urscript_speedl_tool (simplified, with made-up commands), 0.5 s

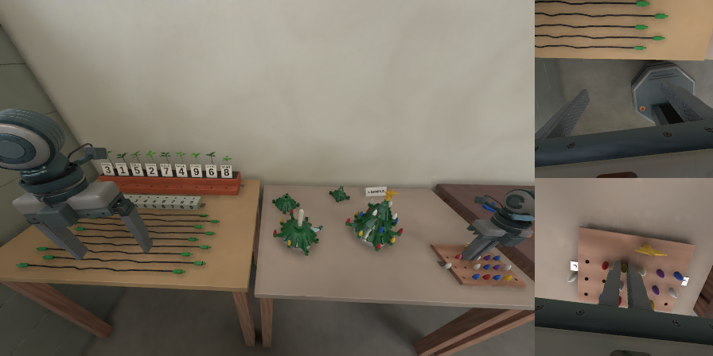R 723 596 360, 0 100 0, 100 0 -4, 12. L -343 358 235, 0 100 0, 99 0 12, 128. Base. Camera 1372, 0 58 82, 100 0 0

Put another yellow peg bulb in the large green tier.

right: speedl(in_tool([-0.003, -0.033, -0.081, 0.00, 0.00, 0.02]), a=5)
right: rq_move(234)
left: speedl(in_tool([0.000, 0.000, 0.000, 0.00, 0.00, 0.00]), a=5)
left: rq_move(0)
set_base([0.000, 0.000, 0.000])
